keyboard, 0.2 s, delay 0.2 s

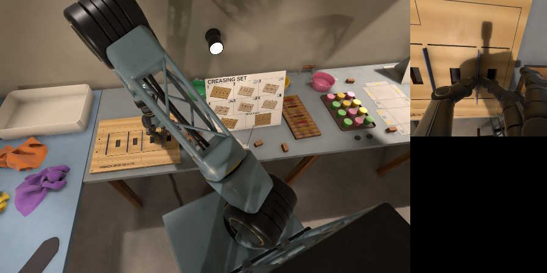R -233 874 590, 8 100 -3, 99 -7 14, 0, tips 0 -12 175, 30 96 176, 0 8 177, -30 95 176. Base. Head -25 56. Camera 923, 0 83 55, 100 0 0

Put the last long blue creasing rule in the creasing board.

> f1
